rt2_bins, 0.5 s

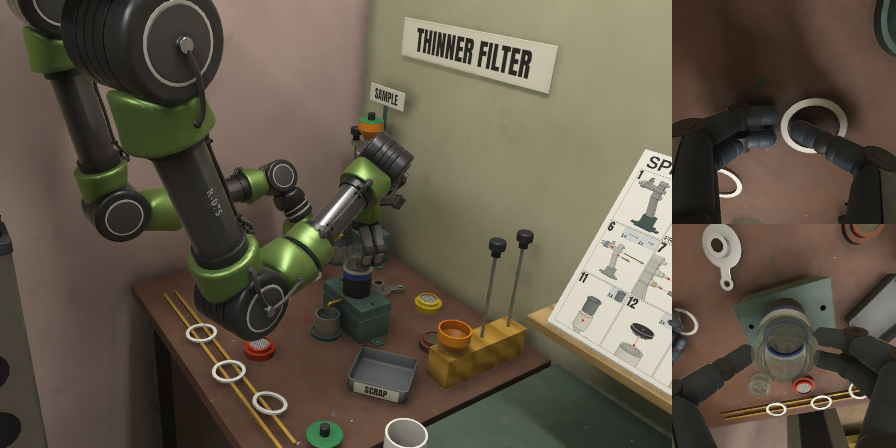R 524 -26 148, 0 0 -100, -18 -98 -1, 49, tips 0 -33 131, 12 33 132, -12 32 132. L 529 199 1, -5 5 -100, 71 -70 -7, 10, tips 0 14 129, 12 -13 131, -12 -13 131. Base. Camera -112 -847 695, 52 74 -42, 83 -56 5

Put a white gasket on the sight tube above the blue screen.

0 128 128 128 128 128 128 134 128 121 135 128 134 135 128 135 135 128 128 128 128 128 128 255 128 124 128 128 132 128 128 132 128 128 128 128
